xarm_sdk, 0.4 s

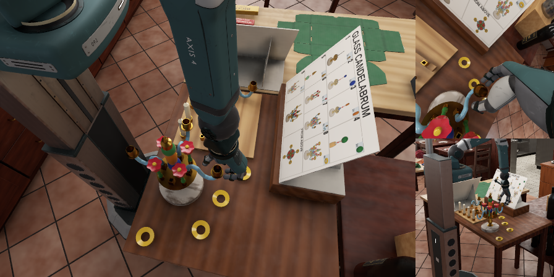R 416 -117 197, -51 1 -86, 86 -7 -51, 53, tips 15 13 124, 24 81 125, 6 81 125. Base. Camera 474 -380 799, -15 50 -86, 98 21 -5
arm.set_servo_cartesian([415.6, -117.0, 197.3, -149.5, 1.8, 86.3])
arm.set_gripper_position(470)
arm.move_thumb(14.9, 12.9, 124.5)
arm.move_index(24.2, 80.9, 125.4)
arm.move_middle(6.4, 81.1, 125.3)
base.move(0.0, 0.0, 0.0)

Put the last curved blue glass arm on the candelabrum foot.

arm.set_servo_cartesian([428.8, -56.4, 213.6, -149.5, 1.7, 95.5])
arm.set_gripper_position(481)
arm.move_thumb(14.9, 12.2, 124.5)
arm.move_index(24.2, 81.6, 125.4)
arm.move_middle(6.9, 81.7, 125.4)
base.move(0.2, 0.0, 0.0)
